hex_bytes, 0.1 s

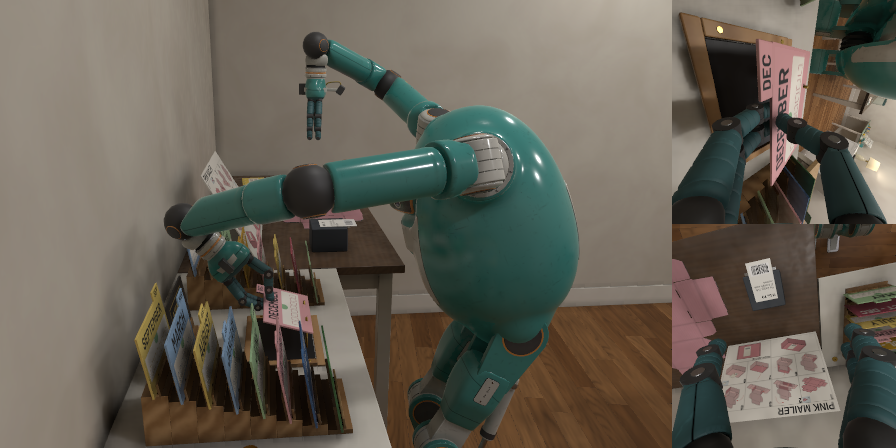R -57 209 1658, -1 100 0, -2 0 -100, 126, tips 0 -75 146, 12 74 147, -12 74 147. L -134 481 1105, 70 71 8, 71 -70 8, 0, tips 0 -1 142, 12 -14 150, -12 -14 150. Base. Camera 576, 0 28 96, 100 -1 0

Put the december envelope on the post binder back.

8008008008008008000008008008008008008008008008008007A9857800800800FFF800800800800800800800800800800800800
